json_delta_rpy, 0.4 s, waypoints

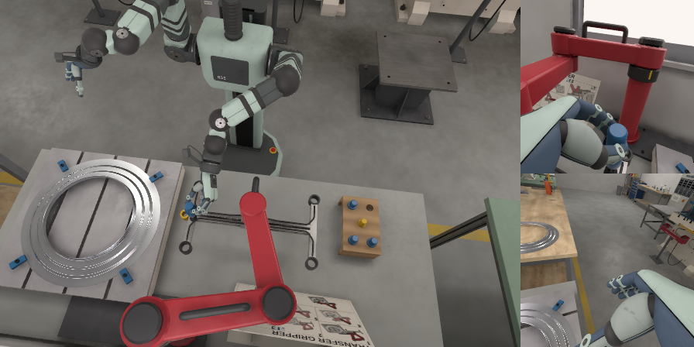R 440 -399 479, 51 -26 -82, -64 -75 -16, 81, tips 13 -10 103, 18 89 104, 3 90 105, -11 90 102. L 694 19 331, 60 -57 -56, -69 -73 1, 20, tips 13 -21 105, 19 -54 105, 5 -54 105, -8 -36 47. Base. Camera 977 260 1201, -45 -6 -89, -20 98 3

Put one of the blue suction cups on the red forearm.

{"right": {"position": {"x": 0.2, "y": -0.6, "z": -0.2}}, "left": {"position": {"x": 91.5, "y": -11.6, "z": -0.2}, "rotation": {"roll": 0.0, "pitch": -0.6, "yaw": -2.3}, "grip": 0.07, "thumb": {"thumb_x": 1.5, "thumb_y": -11.9, "thumb_z": -2.6}, "index": {"index_x": -0.8, "index_y": 6.2, "index_z": -1.9}, "middle": {"middle_x": -0.3, "middle_y": 4.1, "middle_z": -0.9}, "ring": {"ring_x": 0.0, "ring_y": 0.0, "ring_z": -0.1}}, "base": {"forward": -0.1, "left": -0.1, "turn_left": 0.0}}
